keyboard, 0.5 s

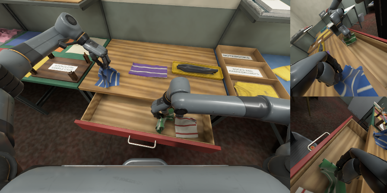R 89 537 249, 31 95 -5, -94 32 16, 0, tips 18 40 122, 24 56 124, 6 52 123, -14 43 56. L -237 407 495, 0 100 0, -98 0 18, 0, tips 17 -43 121, 24 -58 124, 6 -54 123, -14 -42 56. Base. Head 0 55. Camera 1305, 0 82 57, 100 0 0

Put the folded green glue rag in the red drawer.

R> a22 f21 w3 k1 l5 index 0 -1 0
